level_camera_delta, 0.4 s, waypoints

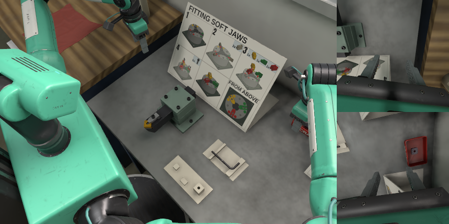R 294 773 424, 5 100 4, 75 -6 66, 60. L -200 729 757, 0 100 -1, -50 0 86, 60. Base. Camera 944, -11 84 53, 99 13 0

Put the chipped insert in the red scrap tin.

done
